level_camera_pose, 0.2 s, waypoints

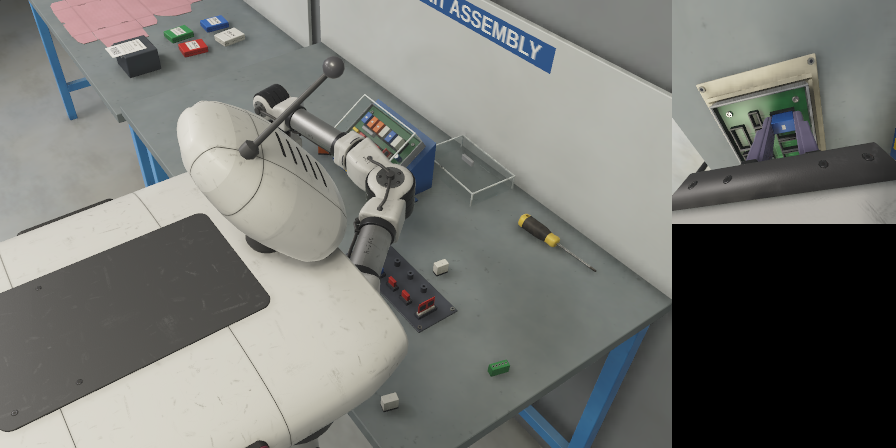R -146 998 1228, 0 100 1, 84 -1 54, 27. Base. Camera 1044, -1 68 74, 100 1 0
R463750557500600501584499554027 B500500500

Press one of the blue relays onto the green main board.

R463750557500600500584500554041
